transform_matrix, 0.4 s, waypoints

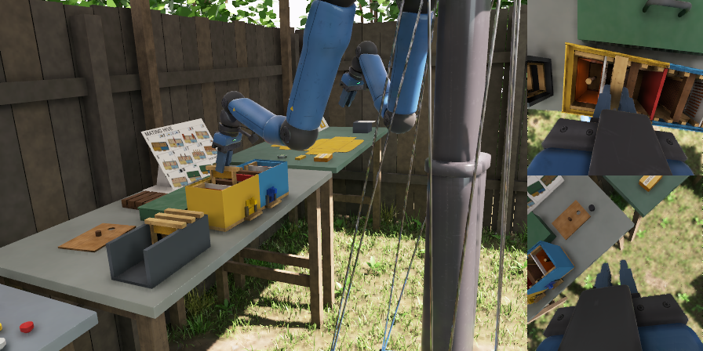R 448 -433 343, 51 -16 -85, -31 -95 0, 19. L 589 121 183, 29 6 -96, 17 -99 0, 19. Base. Camera -438 1061 505, 65 -72 -25, -75 -66 -6
right matrix: 0.804 -0.312 0.506 0.448 -0.265 -0.950 -0.165 -0.433 0.532 -0.001 -0.847 0.343; gripper: 0.019
left matrix: 0.941 0.172 0.291 0.589 0.163 -0.985 0.055 0.121 0.296 -0.005 -0.955 0.183; gripper: 0.019
base: 0.000 0.000 0.000

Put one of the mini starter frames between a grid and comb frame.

left matrix: 0.951 0.173 0.258 0.587 0.166 -0.985 0.049 0.121 0.262 -0.004 -0.965 0.148; gripper: 0.000
